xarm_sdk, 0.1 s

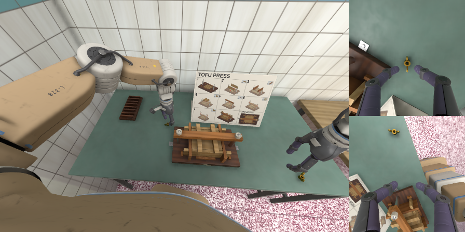R 330 -334 178, 0 0 -100, -96 27 0, 39, tips 0 -28 146, 0 28 147. L 474 153 48, 0 0 -100, 66 75 0, 33, tips 0 25 146, 0 -25 147. Base. Head 14 52. Camera 93 17 595, 60 15 -79, 25 -97 0
right.set_servo_cartesian([330.2, -334.0, 178.2, 179.9, 0.2, -105.4])
right.set_gripper_position(266)
right.move_thumb(0.0, -28.4, 146.3)
right.move_index(0.0, 27.6, 146.5)
left.set_servo_cartesian([473.6, 152.8, 47.8, -179.8, -0.2, 138.3])
left.set_gripper_position(222)
left.move_thumb(0.0, 24.8, 146.3)
left.move_index(0.0, -24.6, 146.7)
base.move(0.0, 0.0, 0.0)
head.move(14.2, 51.6)

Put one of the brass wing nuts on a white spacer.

right.set_servo_cartesian([330.3, -332.0, 178.3, 179.8, 0.2, -105.4])
right.set_gripper_position(263)
right.move_thumb(0.0, -28.2, 146.2)
right.move_index(0.0, 27.4, 146.5)
left.set_servo_cartesian([472.7, 154.0, 47.4, -179.8, -0.1, 138.4])
left.set_gripper_position(220)
left.move_thumb(0.0, 24.8, 146.5)
left.move_index(0.0, -24.5, 147.0)
base.move(0.0, 0.1, 0.0)
